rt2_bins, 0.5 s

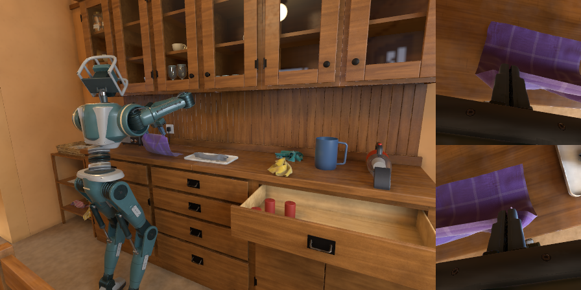R 388 -99 361, 48 -4 -88, -7 -100 0, 2. L 404 82 361, 48 -4 -88, -7 -100 0, 2. Base. Camera -851 -1266 599, 85 50 -20, 50 -87 -3

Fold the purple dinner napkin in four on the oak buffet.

0 91 131 99 131 179 128 249 91 130 99 132 180 128 248 128 128 128
